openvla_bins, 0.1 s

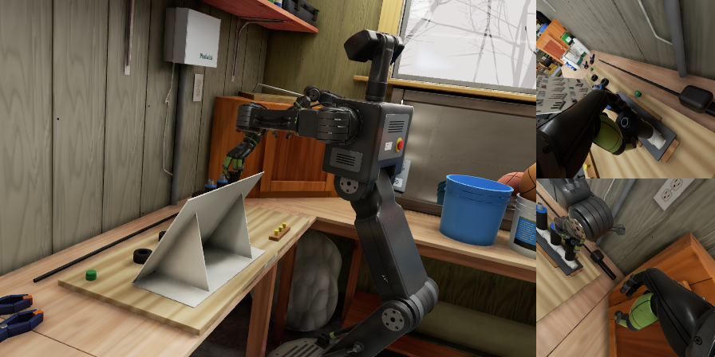R 61 -191 1878, -12 96 24, -99 -14 5, 35, tips 15 22 124, 24 72 126, 6 72 126, -10 40 66, -22 39 60. L -139 -18 1714, -13 96 25, 68 -10 73, 46, tips 16 -17 124, 23 -78 125, 6 -78 125, -10 -40 64, -21 -39 58. Base. Camera 584, 12 -96 -24

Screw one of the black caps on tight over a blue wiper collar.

128 128 128 128 128 128 91 128 128 128 128 128 128 128 128 128 128 128 128 128 128 128 128 128 128 123 167 138 80 128 127 128 128 129 128 128 129 128 128 128 127 128 128 127 128 128 128
